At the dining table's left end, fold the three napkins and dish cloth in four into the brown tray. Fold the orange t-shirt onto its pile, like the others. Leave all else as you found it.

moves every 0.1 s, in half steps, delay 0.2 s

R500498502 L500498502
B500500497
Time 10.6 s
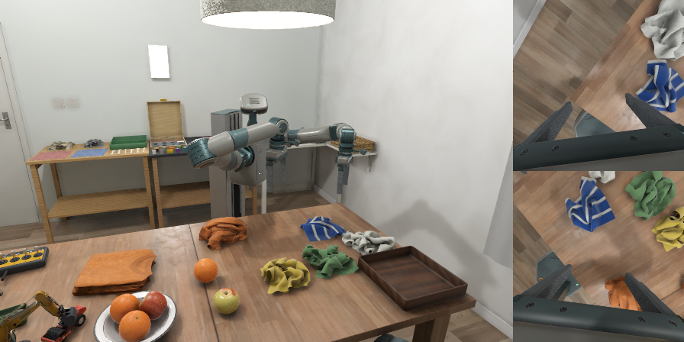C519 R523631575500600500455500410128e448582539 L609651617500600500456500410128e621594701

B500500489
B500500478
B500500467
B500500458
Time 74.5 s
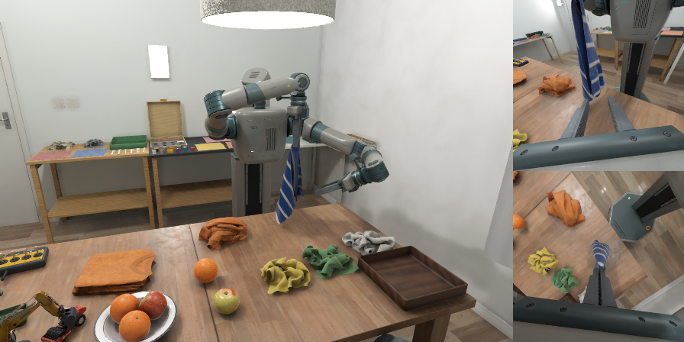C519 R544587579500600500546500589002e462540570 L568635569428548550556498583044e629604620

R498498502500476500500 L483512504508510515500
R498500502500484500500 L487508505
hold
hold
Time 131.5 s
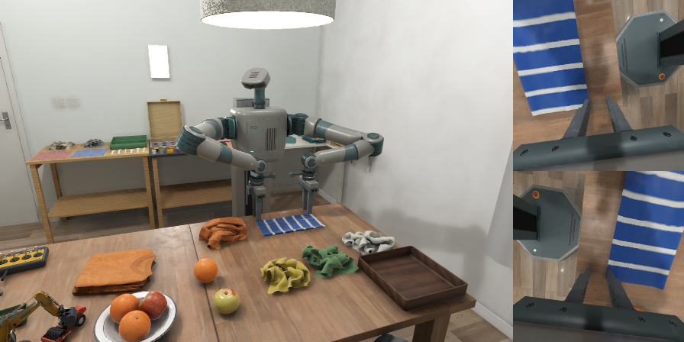C519 R502680595500600499529499404044e434574562 L566680615500600499471501596044e646595635

R495416487e474432513 L507416491
R496412483e476428517 L509412489
R497434488 L507434491
L504466496
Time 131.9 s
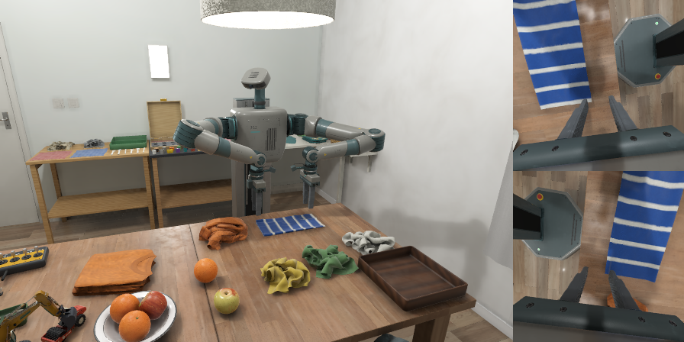C519 R501668594500600499529499404050e430563564 L567668614500600500471500596050e648587636

hold
hold
R500498502
hold
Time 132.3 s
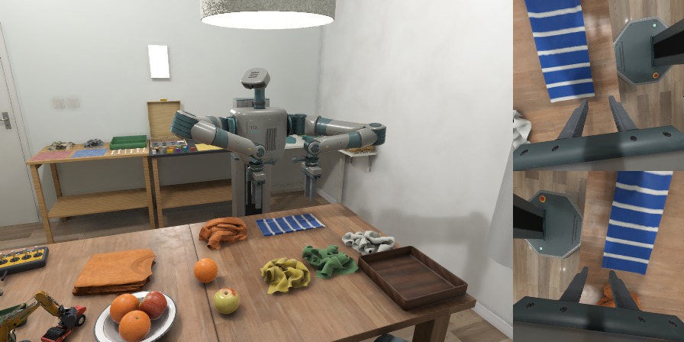C519 R501662592500600500529500404050e428560565 L568662613500600500471500596050e648584636

hold
hold
R500498502
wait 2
R486488496500508500500 L535496508500494500506
R471476491500514500503 L573492514500490500512
R459466487500520500500 L602488520500486500500
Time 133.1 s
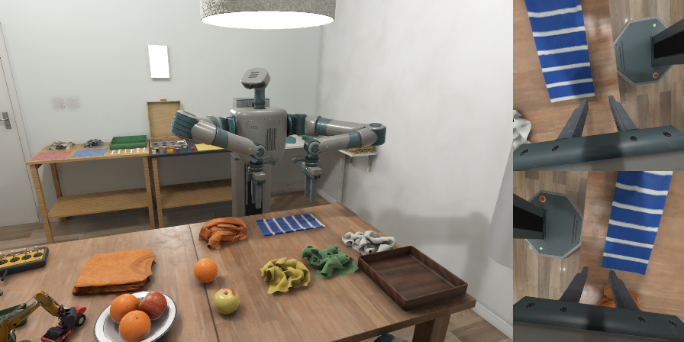C519 R500662592500600500528500404050e428560565 L569662613500600500470500596056e649584637

R457464487500522500500 L608488522500486500507e564490614
R457464485500522500500 L608488522500486500500e557490615
R456466483500522500500 L608490520500486500506e547488614
R456466483500520502500 L608490520500486498500
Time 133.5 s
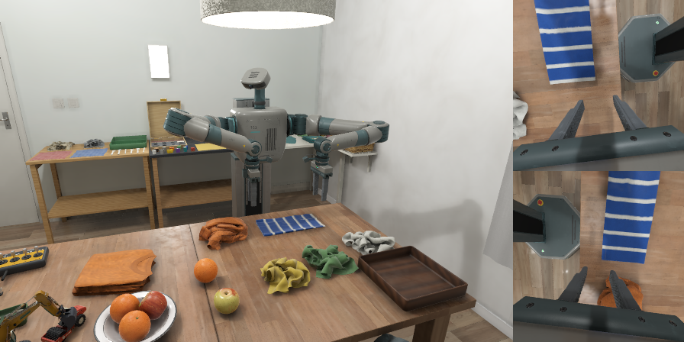C519 R494657590500600500517500402053e417556569 L585661616500600500463500593069e661582657

R455466485500520502503 L606490520500486498506
R455464485500520500500 L606488520500486498500
R455464485500522500500 L608488520500486500506
R456464483500522500500 L608488522500486500500
